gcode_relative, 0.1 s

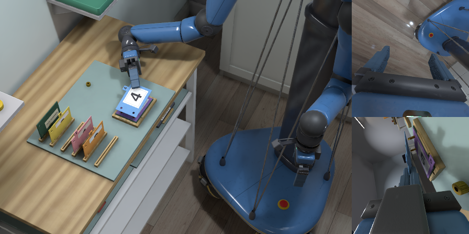R 452 -324 73, 46 87 -16, -19 -9 -98, 6. L 267 282 106, 3 -1 -100, -69 -72 -1, 94. Base. Camera 1164 850 1607, -38 -50 -78, -80 61 0

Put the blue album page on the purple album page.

T1 G91 G1 X0.2 Y-0.5 Z-2.5 A0.5 B0.0 C-0.5 S0.0
